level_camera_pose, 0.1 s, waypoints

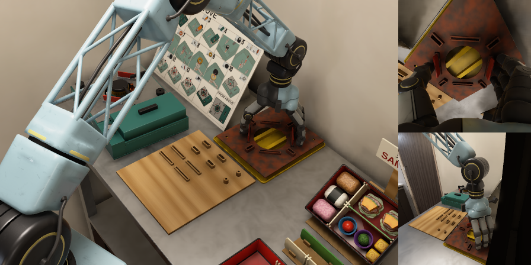R 219 917 1005, -1 100 -1, 99 1 -12, 138, tips 0 -82 176, 30 79 178, 0 79 178, -30 79 179. Camera 969, 0 68 74, 100 -1 0
R555729501499600499599501488138t500500500i500500500m500500500r500500500

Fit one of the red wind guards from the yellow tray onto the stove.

R555728501499600499599501488139
